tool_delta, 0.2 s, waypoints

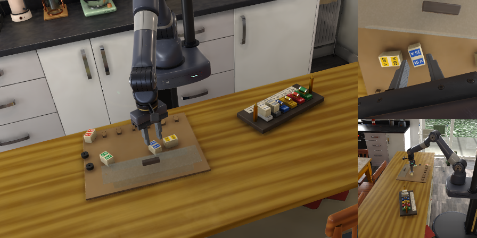R -155 758 957, 0 100 0, -81 0 -59, 36. Base. Camera 823, -5 58 81, 100 9 0

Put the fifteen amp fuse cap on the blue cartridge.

R500499512 B500500500
